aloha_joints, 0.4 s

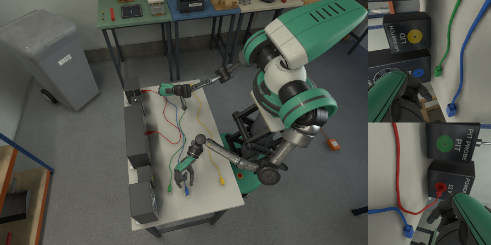R joints 29 23 -29 100 -30 -89 4, 555 -314 869, 0 -81 -59, 100 -1 1, 21, tips 15 22 124, 15 72 125, 7 43 74, -10 40 66, -21 39 60. L joints 34 27 -38 99 -24 -94 10, 555 294 869, -1 81 -58, -100 -1 0, 21, tips 15 -22 124, 15 -72 125, 7 -43 74, -10 -40 66, -22 -39 59. Torso joints 249. Base. Camera 620 569 1801, -12 -55 -83, -98 21 0
[0.602, 0.463, -0.670, 1.723, -0.427, -1.641, 0.168, 0.21, 0.015, -0.022, 0.124, 0.015, -0.072, 0.125, 0.007, -0.043, 0.074, -0.010, -0.040, 0.066, -0.022, -0.039, 0.059, 0.498, 0.393, -0.501, 1.741, -0.520, -1.549, 0.065, 0.22, 0.015, 0.022, 0.124, 0.015, 0.072, 0.125, 0.007, 0.043, 0.074, -0.010, 0.040, 0.066, -0.021, 0.039, 0.060, 0.249, 0.000, 0.000, 0.000]

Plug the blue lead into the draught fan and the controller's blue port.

[0.570, 0.479, -0.670, 1.693, -0.430, -1.580, 0.202, 0.21, 0.015, -0.022, 0.124, 0.015, -0.072, 0.125, 0.007, -0.043, 0.074, -0.010, -0.040, 0.065, -0.021, -0.039, 0.059, 0.465, 0.414, -0.496, 1.713, -0.514, -1.482, 0.094, 0.22, 0.015, 0.022, 0.124, 0.015, 0.072, 0.125, 0.007, 0.043, 0.074, -0.010, 0.040, 0.066, -0.022, 0.039, 0.060, 0.249, 0.000, 0.000, 0.000]
